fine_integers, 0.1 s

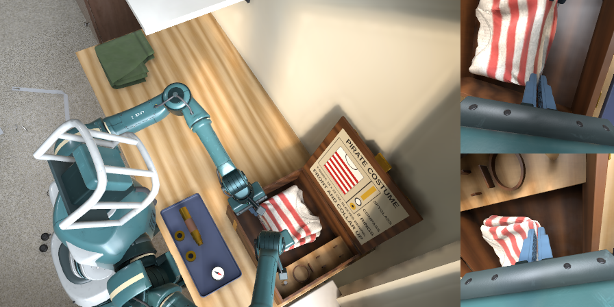R 447 -286 69, 30 0 -95, -95 1 -30, 5. L 449 -149 69, 29 -31 -90, -95 0 -31, 5. Base. Camera 130 -411 1284, 25 36 -90, 87 -48 5
44678,-28633,6850,-20510,20651,-3212,525,44856,-14897,6853,21080,-22240,6878,528,0,0,0

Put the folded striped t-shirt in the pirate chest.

43818,-28731,6262,-20710,20851,-2873,0,43988,-14993,6362,20935,-22185,6559,0,-1,15,0
